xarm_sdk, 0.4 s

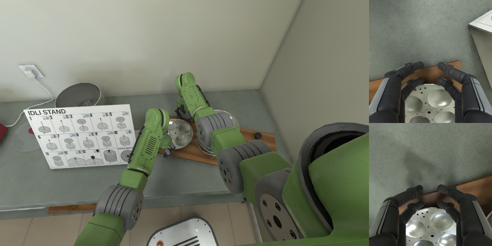R 653 -224 31, 2 -3 -100, -74 -68 0, 28, tips 18 -22 146, 18 22 146, -18 22 146, -18 -22 147. L 487 -45 31, -3 2 -100, 73 68 0, 27, tips 18 22 147, 18 -22 147, -18 -22 146, -18 21 147. Base. Camera 104 -25 805, 54 -18 -82, -32 -95 0
right.set_servo_cartesian([652.8, -223.5, 30.7, 179.8, -2.0, -47.5])
right.set_gripper_position(189)
right.move_thumb(18.4, -22.1, 146.4)
right.move_index(18.4, 22.0, 146.2)
right.move_middle(-18.4, 22.0, 146.1)
right.move_ring(-18.4, -22.1, 146.7)
left.set_servo_cartesian([487.3, -45.4, 30.8, -179.8, -2.0, 132.7])
left.set_gripper_position(185)
left.move_thumb(18.4, 21.7, 146.5)
left.move_index(18.4, -21.8, 146.6)
left.move_middle(-18.4, -21.8, 146.3)
left.move_ring(-18.4, 21.5, 146.8)
base.move(0.0, 0.0, 0.0)

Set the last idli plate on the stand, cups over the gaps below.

right.set_servo_cartesian([647.8, -218.4, 24.6, 180.1, -2.3, -47.6])
right.set_gripper_position(190)
right.move_index(18.4, 22.1, 146.2)
right.move_middle(-18.4, 21.8, 146.0)
right.move_ring(-18.4, -21.8, 146.2)
left.set_servo_cartesian([491.5, -50.2, 24.8, -179.8, -1.8, 132.7])
left.set_gripper_position(190)
left.move_thumb(18.4, 21.9, 146.6)
left.move_index(18.4, -22.4, 146.9)
left.move_middle(-18.4, -22.1, 146.3)
left.move_ring(-18.4, 21.8, 146.9)
base.move(0.0, 0.1, 0.0)
